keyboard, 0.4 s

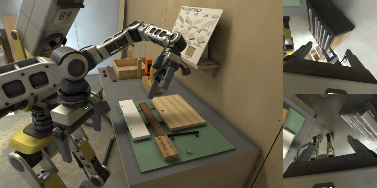R -143 328 345, 0 100 0, -37 0 -93, 110. L 57 263 507, -35 59 -72, 29 -67 -69, 110. Base. Camera 1431, 1 48 88, 100 -2 0

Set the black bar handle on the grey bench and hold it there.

L> d69 r28 s33 k15 q26 j27
